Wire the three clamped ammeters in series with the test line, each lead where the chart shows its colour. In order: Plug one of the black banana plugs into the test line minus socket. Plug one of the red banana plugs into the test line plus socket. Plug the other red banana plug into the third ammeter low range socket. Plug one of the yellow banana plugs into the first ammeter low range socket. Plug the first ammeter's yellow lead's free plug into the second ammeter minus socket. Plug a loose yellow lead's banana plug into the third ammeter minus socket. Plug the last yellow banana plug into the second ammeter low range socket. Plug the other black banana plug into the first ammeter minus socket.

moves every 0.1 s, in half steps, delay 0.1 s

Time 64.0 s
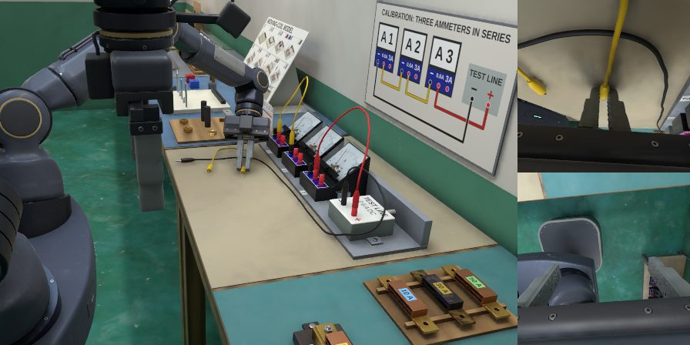C524 R474554362500600500528500404110e401497335 L495619521494574433600500492010e447536517

L507458494507504494500
L511442490516510489500
L517430486528516482500
L524424484535520476500
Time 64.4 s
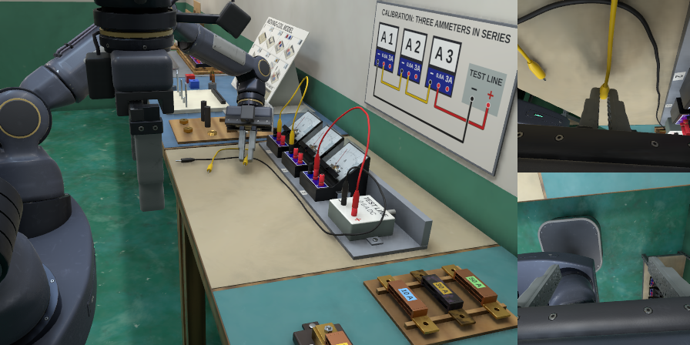C524 R474554362500600500528500404110e401497335 L497611520495578438599497488010e445529514

L529434480541524472500
L535450476546528470500
L540464469549528469500
L545472467549528467500
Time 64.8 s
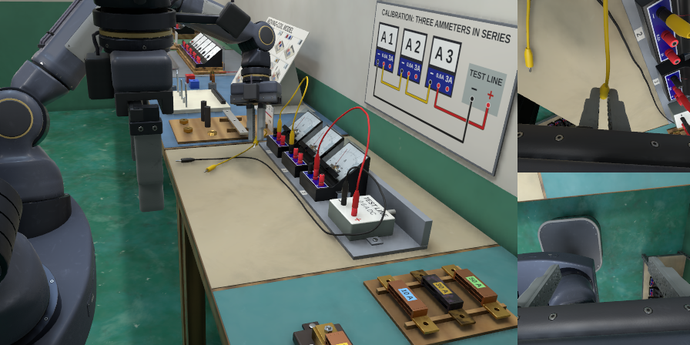C524 R474554362500600500528500404110e401497335 L503598516504593464593483468010e438513502

L544480465548528466500
L544484465548528466500
L541486466549528467500
L541490466549528467500
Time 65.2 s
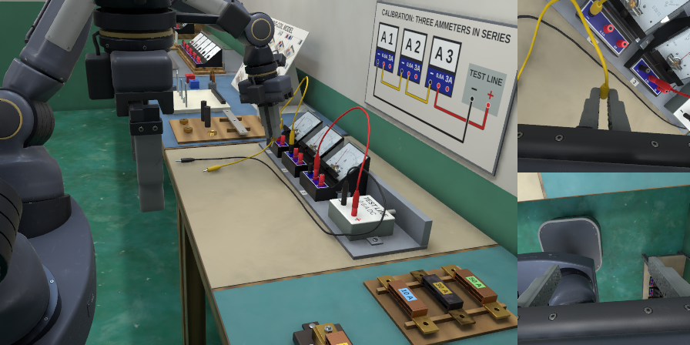C524 R474554362500600500528500404110e401497335 L513593509524597497578479441010e431502490

L541496470548528466500
L543502473548528466500
L541508481544526469500
L540514489541524472500
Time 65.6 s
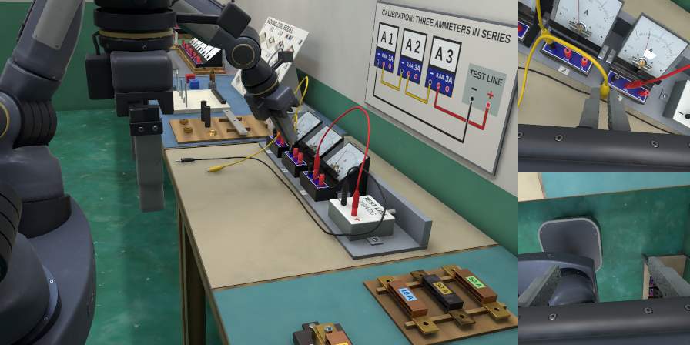C524 R474554362500600500528500404110e401497335 L523593502549584523559487420010e431498476

L536516498529518480500
L529516504519512487500
L519514506510506491500
L512508503
